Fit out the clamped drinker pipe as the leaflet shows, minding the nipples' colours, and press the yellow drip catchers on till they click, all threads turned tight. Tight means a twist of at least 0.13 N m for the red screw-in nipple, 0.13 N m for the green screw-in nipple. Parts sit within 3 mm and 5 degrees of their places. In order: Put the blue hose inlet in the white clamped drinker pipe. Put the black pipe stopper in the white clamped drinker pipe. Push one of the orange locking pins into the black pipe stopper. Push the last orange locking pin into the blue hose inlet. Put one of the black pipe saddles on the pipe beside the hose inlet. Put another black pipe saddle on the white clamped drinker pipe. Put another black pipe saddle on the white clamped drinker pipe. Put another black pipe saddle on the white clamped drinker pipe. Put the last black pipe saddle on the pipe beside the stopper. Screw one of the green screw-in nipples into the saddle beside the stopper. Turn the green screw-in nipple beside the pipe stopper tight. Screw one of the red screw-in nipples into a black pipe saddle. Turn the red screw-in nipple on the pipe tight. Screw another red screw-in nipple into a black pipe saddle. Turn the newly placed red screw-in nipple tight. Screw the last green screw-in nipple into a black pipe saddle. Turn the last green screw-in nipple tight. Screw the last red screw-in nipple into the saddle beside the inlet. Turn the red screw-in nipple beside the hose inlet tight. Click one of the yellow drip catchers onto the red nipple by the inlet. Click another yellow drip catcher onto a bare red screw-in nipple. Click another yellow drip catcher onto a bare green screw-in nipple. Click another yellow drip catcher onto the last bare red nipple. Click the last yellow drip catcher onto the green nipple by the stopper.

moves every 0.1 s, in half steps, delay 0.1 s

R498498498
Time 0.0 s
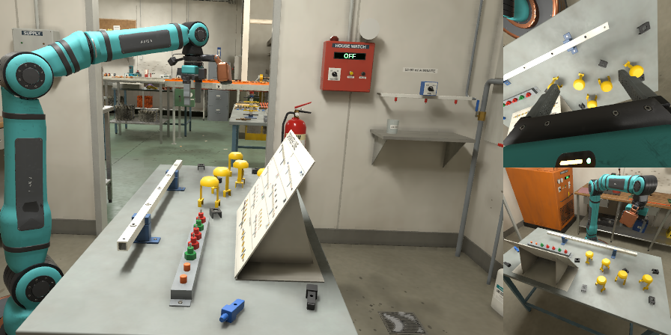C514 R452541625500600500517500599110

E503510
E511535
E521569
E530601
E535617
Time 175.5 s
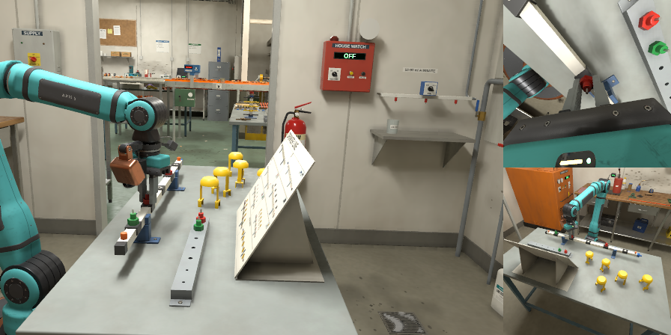C514 R438597517500600500576500435022

R497496503500592500500
R497496503500558500500
hold
hold
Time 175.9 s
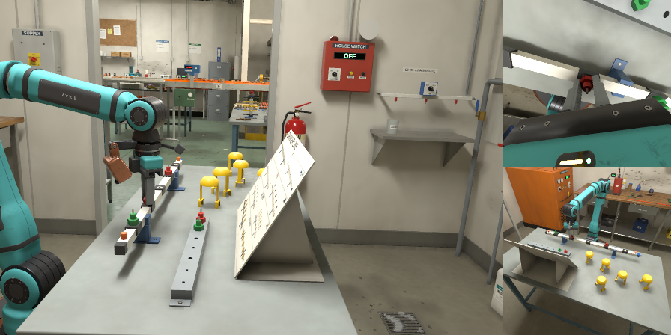C514 R438597517500600500548500412022

hold
hold
R498496504500506500514
hold
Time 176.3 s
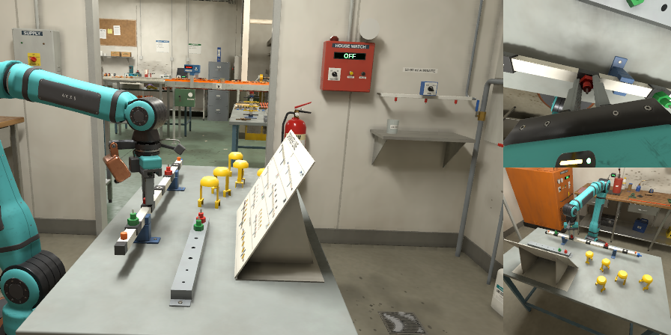C514 R438597517500600500546500411022

hold
hold
hold
hold
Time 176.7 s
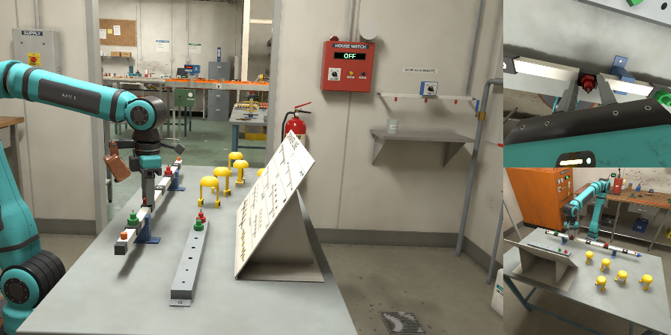C514 R438597517500600500544500410036

R498498499
R498488499
R498474499
R498458499500498500500
R498448499500494500500
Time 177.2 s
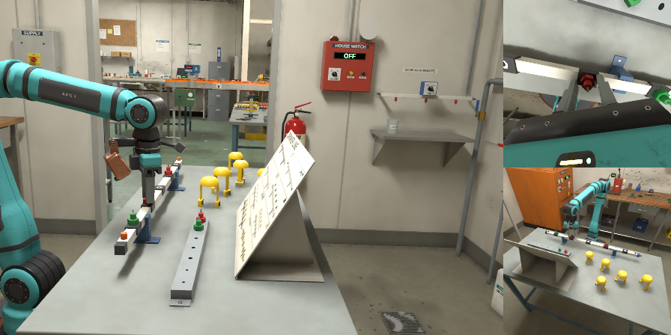C514 R438593517500600500544500410036

R503444499500476500500
R511444496500452500500
R524448493500424500500
R535452489500400500500
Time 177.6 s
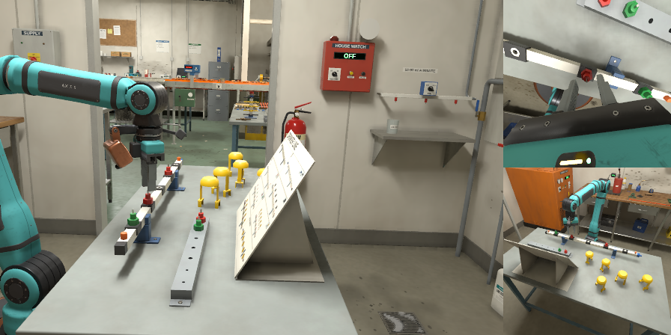C514 R440585517500600500562500421036

R543462488500386500500
R547470486500378500500
R548480485500376500500
R545486484500374500500
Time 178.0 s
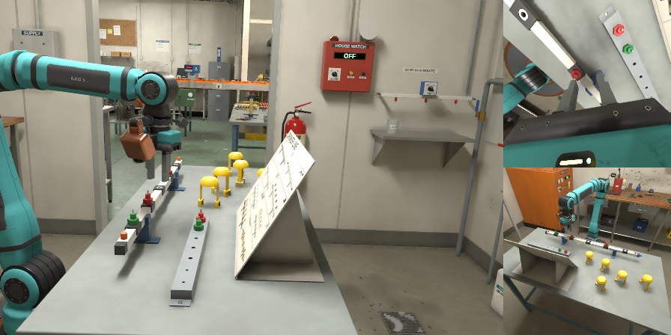C514 R447580514499600500597501476036

R546494484500374498500
R543500487500372498500
R544508487500372498500
R541510487500372500500
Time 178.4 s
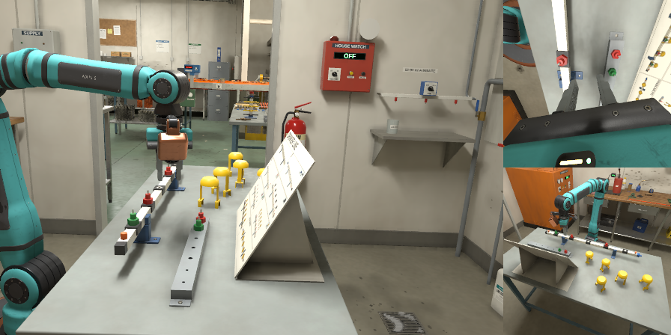C514 R455580512500600500589500545036

R540516487500374500500
R538520489500374500500
R536522489501374499500
R536526489502374499500
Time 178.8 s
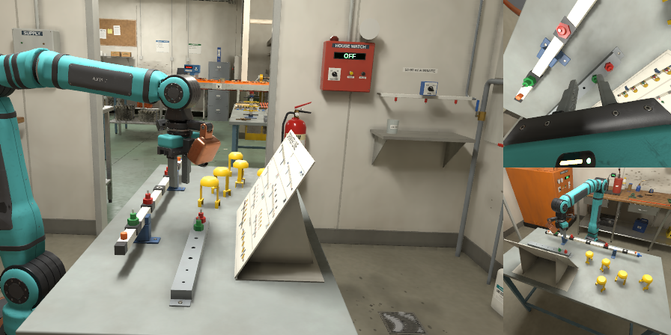C514 R461583510499600500538501592036

R537530489500374500500
R535534490500374500500
R534538489500374500500
R534542488500374498500
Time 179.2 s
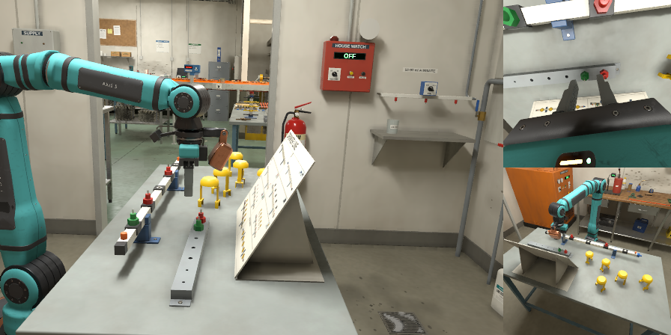C514 R467588508499600500469500595036

R531546489501382498500
R527550492500396500500
R518544493500420500500
R511536497500444500500
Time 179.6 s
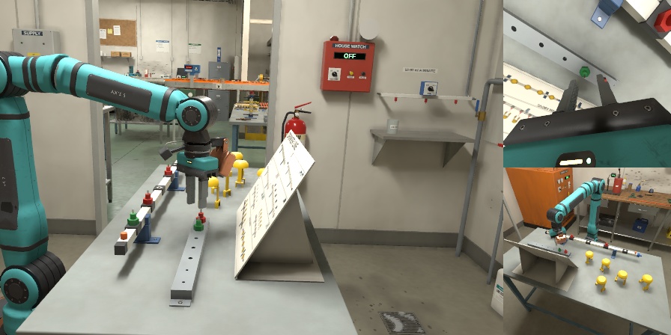C514 R472596507500600500420500560036

R506520498500468500500
R502508499
hold
hold
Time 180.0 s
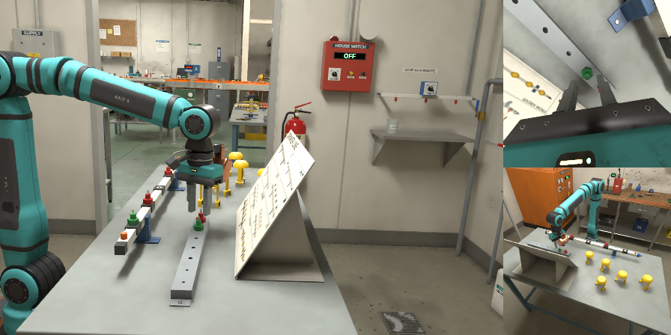C514 R473599506500600500413500549036

hold
R498510501
R498522501502502499500
R497540502
R497552502
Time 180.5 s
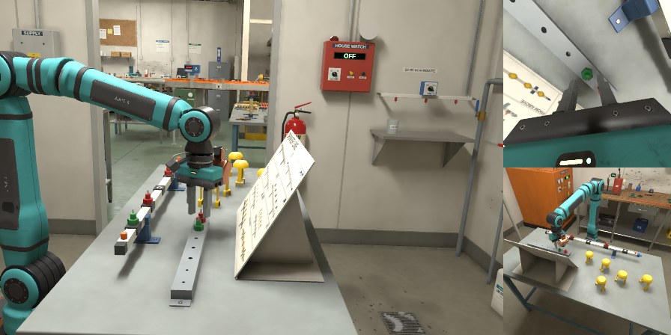C514 R473602506500600500413500549036

R498548501
R498538501
R497522499
R497510499500500500464
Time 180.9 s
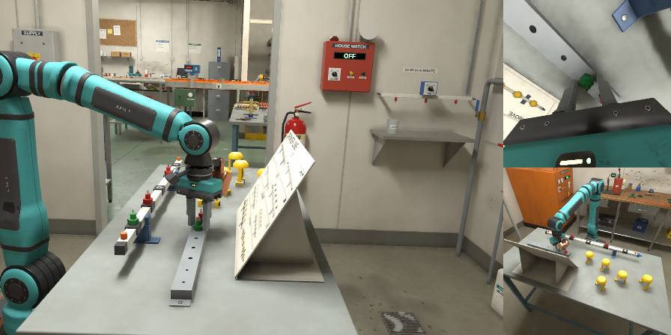C514 R473609506500600500413500549036

hold
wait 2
R498496501
R498484501
R497470502500498500500
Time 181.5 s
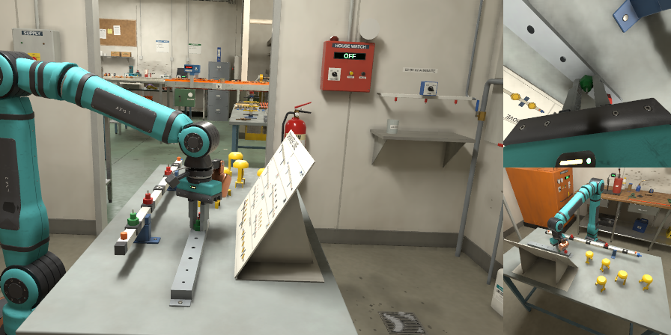C514 R473610506500600500413500549022

R492454509500490500500
R484446521500478500500
R467444543499454498500
R450446566500432500500
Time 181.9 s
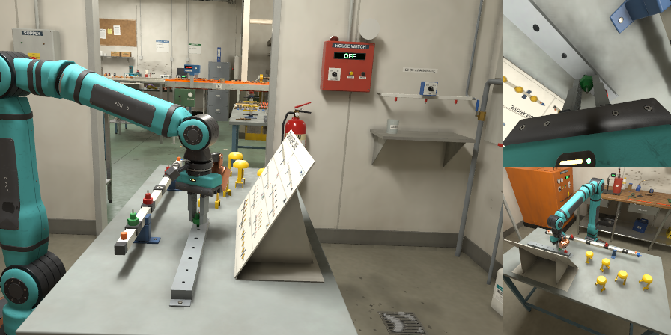C514 R472603508500600500410500543022

R438452584500406500500
R430456591500390500500
R429464594502378500500
R430468593502374500500
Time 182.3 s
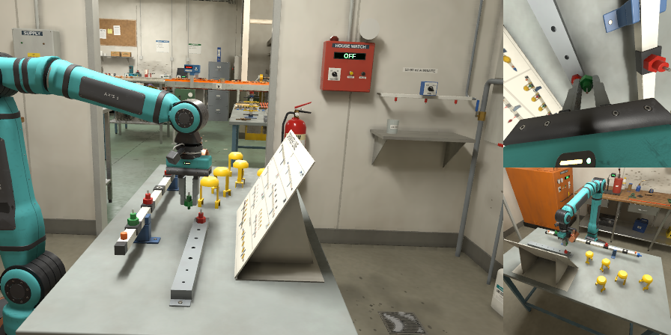C514 R462596521500600500400500493022

R431472592502372502500
R430476592501374503500
R428478595501374503500
R425482597502380501500
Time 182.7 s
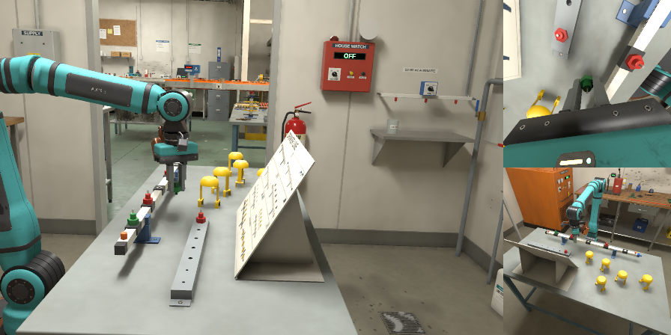C514 R451591536500600500429500430022

R427488594500394500500
R434496585502414499500
R451506565502440499500
R466514544502462501500
